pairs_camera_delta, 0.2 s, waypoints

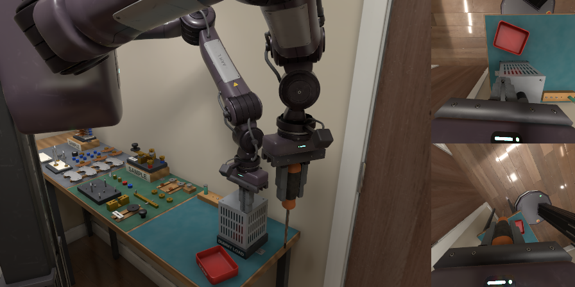R 148 96 623, 1 93 36, -94 13 -31, 29. L 85 177 877, 1 93 36, -67 -26 70, 8. Base. Camera 647, -1 -93 -36

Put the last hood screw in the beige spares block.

R: position x=+0 y=+0 z=+0 rotation rx=-0.4 ry=+0.0 rz=-0.1 grip=-29 | L: position x=+0 y=+0 z=+0 rotation rx=+0.0 ry=-5.6 rz=-2.1 grip=-7 | base forward=+0 left=+0 turn_left=+0.0
